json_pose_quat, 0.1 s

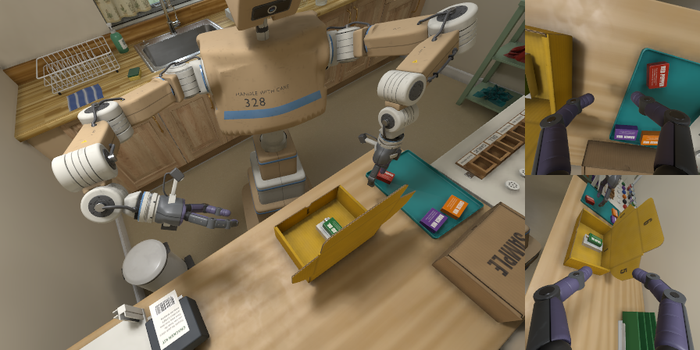R 525 -199 1144, 11 86 -50, 73 28 63, 56, tips 0 -37 146, 0 36 147. L 404 265 962, 8 3 -100, -57 82 -2, 51, tips 0 34 146, 0 -34 146. Base. Camera 783 -116 1609, -60 3 -80, 19 97 -12
{"right": {"position": [0.525, -0.199, 1.144], "rotation": [0.155, -0.371, -0.783, -0.474], "gripper": 0.056, "thumb": [0.000, -0.037, 0.146], "index": [0.000, 0.036, 0.147]}, "left": {"position": [0.404, 0.265, 0.962], "rotation": [0.042, -0.297, 0.954, 0.001], "gripper": 0.051, "thumb": [0.000, 0.034, 0.146], "index": [0.000, -0.034, 0.146]}, "base": [0.000, 0.000, 0.000]}

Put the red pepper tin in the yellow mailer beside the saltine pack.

{"right": {"position": [0.525, -0.198, 1.144]}, "left": {"position": [0.371, 0.317, 0.944], "rotation": [0.015, -0.330, 0.944, 0.001], "thumb": [0.000, 0.035, 0.146]}}
